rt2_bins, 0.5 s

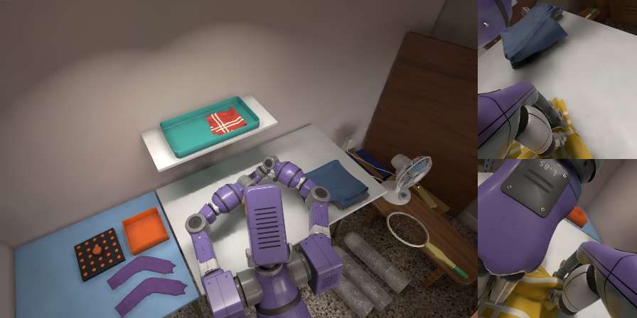R 616 -116 35, 0 12 -99, 4 99 12, 0, tips 18 42 122, 23 59 127, 4 54 124, -13 57 123. L 514 -131 35, -2 21 -98, -8 97 21, 2, tips 16 -42 122, 21 -58 125, 4 -59 124, -13 -59 123. Base. Camera -250 219 1329, 64 -21 -74, -35 -94 -3

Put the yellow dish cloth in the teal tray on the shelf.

0 128 121 128 122 127 128 126 128 116 128 127 135 126 128 136 128 128 134 126 128 121 127 114 126 128 126 128 140 129 128 119 128 128 120 128 129 122 127 128 128 128
